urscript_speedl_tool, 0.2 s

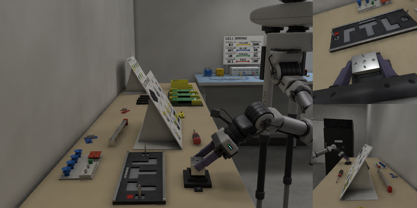R 119 375 893, -77 64 4, 5 1 100, 60. Base. Camera 436, 0 21 98, 100 2 0

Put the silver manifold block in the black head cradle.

speedl(in_tool([-0.017, -0.001, 0.014, 0.00, 0.00, 0.00]), a=5)
rq_move(140)
set_base([0.000, 0.000, 0.00])
